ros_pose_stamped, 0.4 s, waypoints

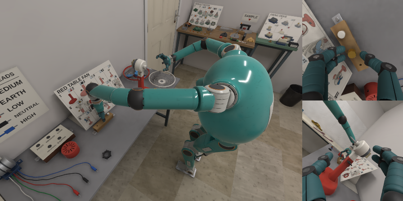R 501 -130 224, -1 96 28, 64 -21 74, 90, tips 0 -54 146, 12 53 147, -12 53 147. L 628 417 65, 0 1 -100, -86 50 1, 32, tips 0 25 146, 12 -24 147, -12 -24 147. Base. Camera 88 746 796, 34 -61 -71, -86 -51 2
right_pose: {position: {x: 0.5011, y: -0.1303, z: 0.2236}, orientation: {x: -0.200, y: -0.565, z: -0.751, w: 0.276}}
right_gripper: {position: 0.0895}
right_thumb: {thumb_x: 0.0000, thumb_y: -0.0540, thumb_z: 0.1456}
right_index: {index_x: 0.0115, index_y: 0.0526, index_z: 0.1468}
right_middle: {middle_x: -0.0115, middle_y: 0.0526, middle_z: 0.1470}
left_pose: {position: {x: 0.6280, y: 0.4167, z: 0.0649}, orientation: {x: -0.498, y: 0.867, z: 0.006, w: 0.001}}
left_gripper: {position: 0.0318}
left_thumb: {thumb_x: 0.0000, thumb_y: 0.0248, thumb_z: 0.1457}
left_index: {index_x: 0.0115, index_y: -0.0243, index_z: 0.1468}
left_middle: {middle_x: -0.0115, middle_y: -0.0240, middle_z: 0.1471}
base: {forward: 0.0000, left: 0.0000, turn_left: 0.000}

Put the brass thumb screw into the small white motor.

right_pose: {position: {x: 0.5011, y: -0.1303, z: 0.2235}, orientation: {x: -0.200, y: -0.565, z: -0.751, w: 0.276}}
right_gripper: {position: 0.0900}
right_thumb: {thumb_x: 0.0000, thumb_y: -0.0540, thumb_z: 0.1453}
right_index: {index_x: 0.0115, index_y: 0.0523, index_z: 0.1467}
right_middle: {middle_x: -0.0115, middle_y: 0.0524, middle_z: 0.1469}
left_pose: {position: {x: 0.6280, y: 0.4169, z: 0.0648}, orientation: {x: -0.498, y: 0.867, z: 0.006, w: 0.002}}
left_gripper: {position: 0.0209}
left_thumb: {thumb_x: 0.0000, thumb_y: 0.0198, thumb_z: 0.1457}
left_index: {index_x: 0.0115, index_y: -0.0193, index_z: 0.1468}
left_middle: {middle_x: -0.0115, middle_y: -0.0176, middle_z: 0.1471}
base: {forward: 0.0000, left: 0.0001, turn_left: 0.000}
